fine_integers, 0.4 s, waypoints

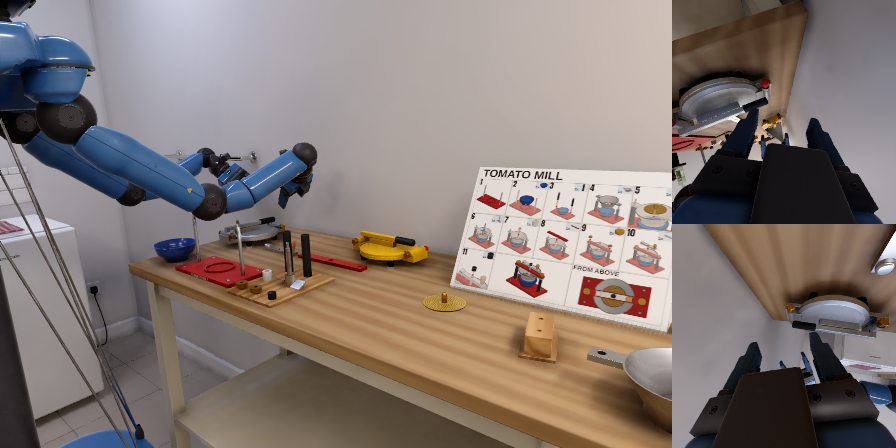R 730 -146 150, 28 69 -67, -94 6 -34, 70. L 745 104 148, 35 -72 -59, 83 -5 56, 70. Base. Camera -242 -1344 403, 68 70 -22, 71 -71 -5
72994,-14570,14999,-17140,15732,3597,7004,74527,10352,14759,17845,13042,-1974,6976,0,0,0

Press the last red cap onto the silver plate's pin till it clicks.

done
